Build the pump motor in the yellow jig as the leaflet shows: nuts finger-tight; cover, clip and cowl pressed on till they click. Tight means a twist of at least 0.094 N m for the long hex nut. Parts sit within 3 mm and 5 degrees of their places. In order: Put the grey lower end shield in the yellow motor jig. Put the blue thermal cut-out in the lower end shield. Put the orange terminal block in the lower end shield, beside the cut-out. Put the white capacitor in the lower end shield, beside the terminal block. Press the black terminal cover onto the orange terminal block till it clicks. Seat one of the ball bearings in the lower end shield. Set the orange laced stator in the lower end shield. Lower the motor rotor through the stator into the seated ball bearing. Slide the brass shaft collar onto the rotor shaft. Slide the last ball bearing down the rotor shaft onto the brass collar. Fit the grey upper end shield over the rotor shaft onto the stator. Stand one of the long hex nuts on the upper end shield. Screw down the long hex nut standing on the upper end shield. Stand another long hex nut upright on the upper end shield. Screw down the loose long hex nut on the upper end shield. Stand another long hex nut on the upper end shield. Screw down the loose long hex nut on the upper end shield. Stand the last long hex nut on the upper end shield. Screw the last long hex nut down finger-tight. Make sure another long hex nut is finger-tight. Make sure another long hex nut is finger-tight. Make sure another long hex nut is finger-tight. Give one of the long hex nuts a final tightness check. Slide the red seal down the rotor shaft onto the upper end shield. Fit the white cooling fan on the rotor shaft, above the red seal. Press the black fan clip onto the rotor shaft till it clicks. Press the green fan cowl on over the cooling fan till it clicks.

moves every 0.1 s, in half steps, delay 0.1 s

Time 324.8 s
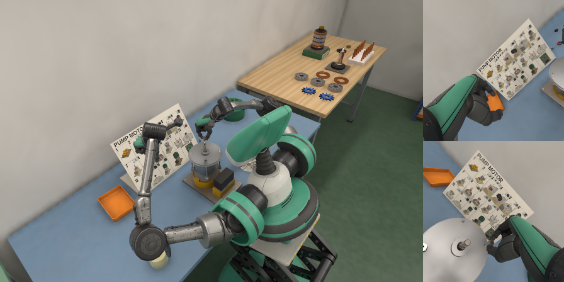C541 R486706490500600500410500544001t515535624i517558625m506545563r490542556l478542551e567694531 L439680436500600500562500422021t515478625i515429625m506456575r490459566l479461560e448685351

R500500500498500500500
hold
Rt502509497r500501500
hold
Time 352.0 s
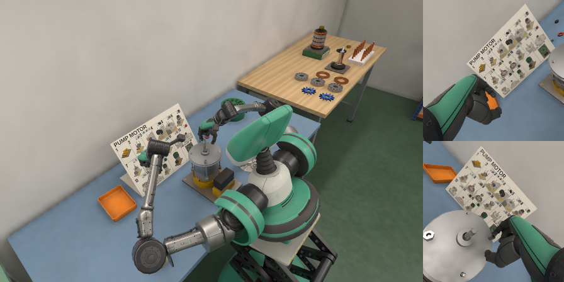C541 R491710490500600500410500544023t515522624i514577626m507544574r490540566l478539560e571698532 L440698436500600500563500422014t515473624i515432626m506456574r490460566l479460559e447696346

R512500500i501494500
R514498498i501493499
R514498496
R513500492i502492499
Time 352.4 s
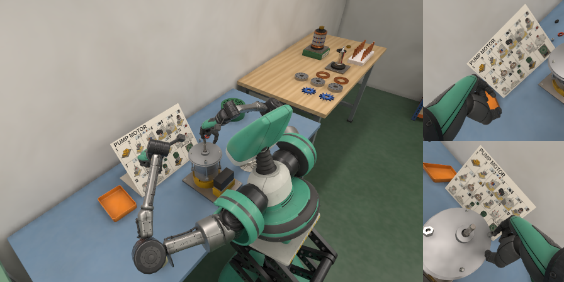C541 R493710490500600500410500544023t515522624i514576626m507544574r490540566l478539560e573698532 L440698436500600500563500422014t515473624i515432626m506456574r490460566l479460559e447696346

R510500488i502492499
R508500485i502492499
R503498483
R499500484i501497500
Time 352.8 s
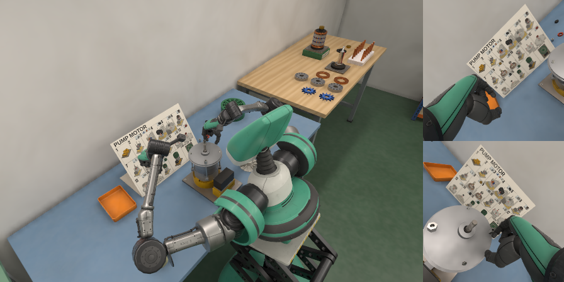C541 R495711489500600500410500545019t515522624i515569625m507544574r490540566l478539560e574698532 L440698436500600500563500422014t515473624i515432626m506456574r490460566l479460559e448696346

R496500486i500500501
R494500489i499503501
R492498491i499505501
R491500493
